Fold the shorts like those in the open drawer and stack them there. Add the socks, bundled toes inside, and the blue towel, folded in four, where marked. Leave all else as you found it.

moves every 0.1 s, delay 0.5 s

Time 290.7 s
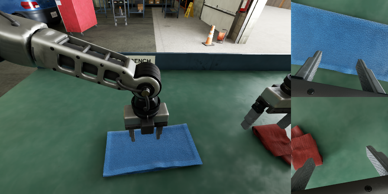C542 R588580310499600500400499495105e628525250 L499593306500600499599500513068e431514301 E500541

R515500502500501499500 L503500501
R508500502
hold
hold
hold
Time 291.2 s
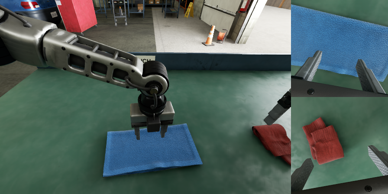C542 R606579312499600500400499498108e629529244 L503593307500600499599500513068e435515302 E500541

hold
E498501
E482511
E455529
E431545
E426549
E443537
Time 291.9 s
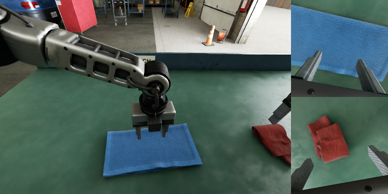C542 R609579313500600500400500499108e630530244 L503593308500600499599500513068e435515302 E500541

hold
hold
hold
hold
hold
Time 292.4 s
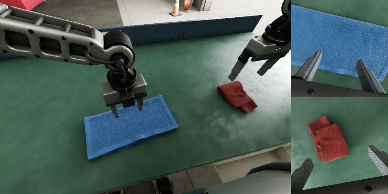C552 R582576341500600500404500471108e621526281 L482590307500600499592500539068e418511284 E484552

hold
R501500500500496500500 L500501500501500500503
R502501501500492500500 L500502500
R502501502500488500500 L500503499
R502502503500485500500 L500504499
R502502503500484500500 L500504500
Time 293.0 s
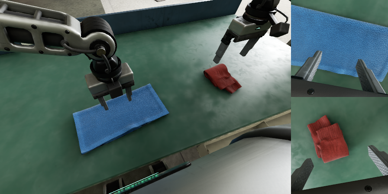C555 R573575348500600500407500464108e617525290 L476589306500600499589500546068e414510278 E480554

R502503502500484500500 L500503500
R502503502500484500500 L500503500
R503503502500484500500 L501504500
R503504502500484500500 L501504500
R502505502500484500500 L500503500
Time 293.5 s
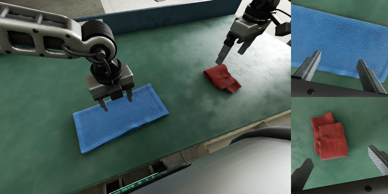C555 R574575349500600500416500446108e616525290 L476591306500600500589500546071e414511278 E480554

R502504502500484500500 L500503499
R502504503500484500500 L500504499
R502505502500484500500 L500504500
R502505502500484500500 L500504500
R502505502500485500500 L500504500
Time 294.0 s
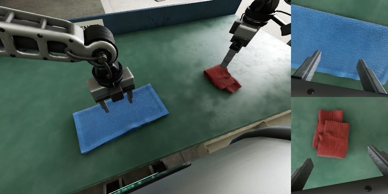C555 R576577350500600500437500422108e616525291 L476592306500600500589500546071e414512279 E480554

R501506502500485500500 L500504500
R501506502500484500500 L500504500
R502505502500484500500 L500504500
R502506502500484501500 L500504500
R501507501500484501500 L500504500
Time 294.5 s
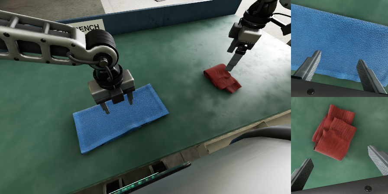C555 R577580351500600500464500407108e616526291 L476595306500600500589500546071e415513279 E480554

R501508501500484500500 L500503500
R502508502500484500500 L500503500e501498500
R502509502500484500500 L500504500
R501509501500484500500 L500504500
R501509501500484500500 L500504500
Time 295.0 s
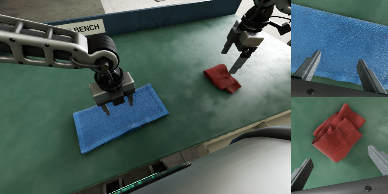C555 R578584352499600500497500400108e616526291 L476597306500600500589500546071e415515279 E480554

R501510502500485500500 L500504500
R501509502500487500500 L500504500
R501508501501489500500 L500503500
R501506500501491500500 L500502500
R501504500500494500500 L500502500
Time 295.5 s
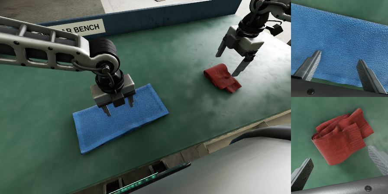C555 R578588353500600499525499403108e616526292 L476599306500600500589500546071e416514280 E480554

R500502501500497500500
hold
hold
hold
R500502500 L500501500
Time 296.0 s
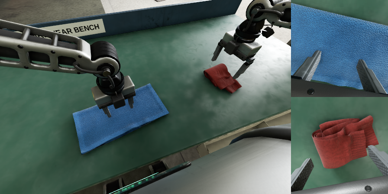C555 R579592354500600500545500411108e615527292 L476600306500600500589500546071e416515280 E480554

R500505500
R500507501 L500502500500499500500
R499509501 L500503500
R499510501 L500503500
R500509500500500499500 L500502501
R500509500 L500502501
R500510500 L500503500
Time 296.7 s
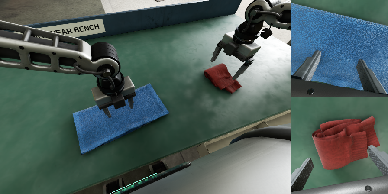C555 R579593354500600500547500412108e615527293 L476601306500600500589500546071e416516280 E480554

R500510500 L500503500
R500509500 L500502500
R500508500 L500502500
R500507500
R500505499 L500501500
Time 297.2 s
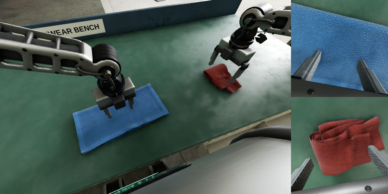C555 R579599354501600500547500412108e614527294 L476602306500600500588500547071e416517280 E480554

R500504499
R500502500
hold
hold
hold
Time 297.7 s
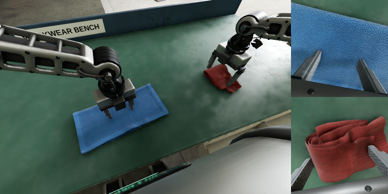C555 R579603354501600500547500412108e614527295 L476603306500600500588500547071e416517281 E480554

hold
R500501500
R500502500500500501497
R500502500
R500502500500500500497
R500501500
R500500500500500500497
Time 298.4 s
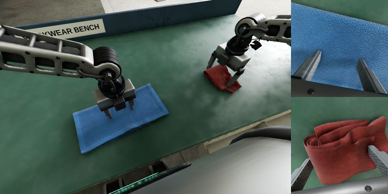C555 R579604354501600500547500412108e614527295 L476604306500600500588500547071e416517281 E480554

hold
R500500500500500500497
hold
R500501501500500500497
hold
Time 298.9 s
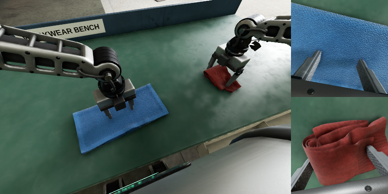C555 R579605354500600500547500412100e614528295 L476604306500600500588500547071e416517281 E480554

R500500500500500501497
hold
hold
hold
R500501500500500500497
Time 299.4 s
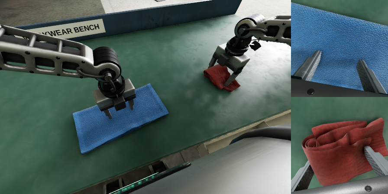C555 R579605354500600500547500412094e613528296 L476604306500600500588500547071e416517281 E480554

hold
R500500500500500500497
hold
R500500500500500500497
hold
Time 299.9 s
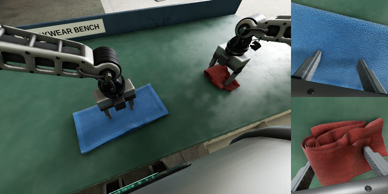C555 R579605354499600500547500412088e614528295 L476604306500600500588500547071e416517281 E480554

hold
hold
R500501500501500500497
hold
R500500500500500500497
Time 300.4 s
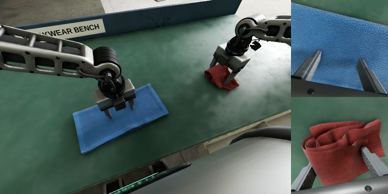C555 R579605354499600499547500412082e614528295 L476604306500600500588500547071e416517281 E480554

hold
R500500500500500500497
hold
hold
hold
R500501500500500500497
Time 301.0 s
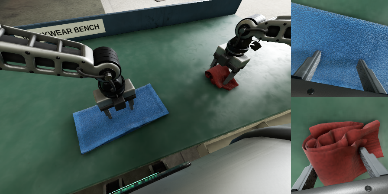C555 R579605354500600500547500412076e614528295 L476604306500600500588500547071e416517281 E480554

hold
R500501500500500500497
hold
hold
hold
R500500500500500500497
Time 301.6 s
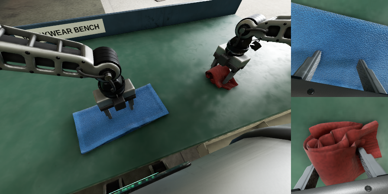C555 R579605354500600500547500412070e614528295 L476604306500600500588500547071e416517281 E480554

hold
R500500501500500500497
hold
R500501500500500500497
hold
hold
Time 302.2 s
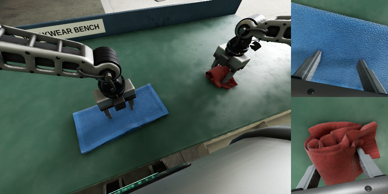C555 R579605354500600500547500412065e614528295 L476604306500600500588500547071e416517281 E480554

R500500500
R500500500500500500497
hold
R500500500500500500497
hold
hold
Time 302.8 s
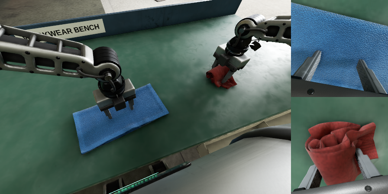C555 R579605354500600500547500412059e614528296 L476604306500600500588500547071e416517281 E480554

hold
R500501500500500500497
R500501500500500500509
hold
R500500500
hold
